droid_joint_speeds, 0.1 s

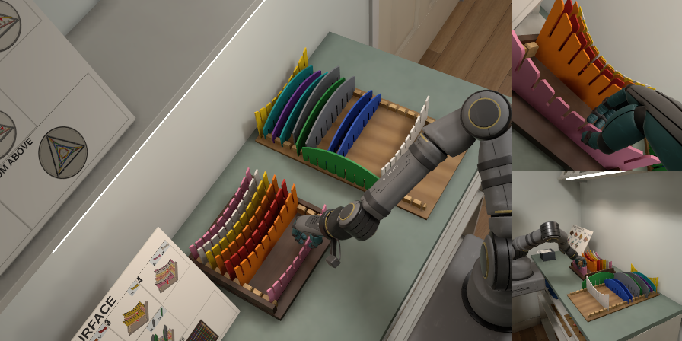R joints 60 62 71 132 -132 49 99, 474 62 61, 10 5 -99, 99 -2 10, 12, tips 12 27 104, 18 52 105, 4 52 105. Torso joints 580. Base. Camera 10 623 1453, 40 -40 -83, -83 -55 -14

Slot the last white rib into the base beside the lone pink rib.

[0.15, -0.25, 0.30, 0.06, 0.41, -0.08, -0.17, 0.85, 0.000, 0.000, 0.000, 0.000, 0.000, 0.000, 0.000, 0.000, 0.000, 0.000, 0.000, 0.000, 0.00]
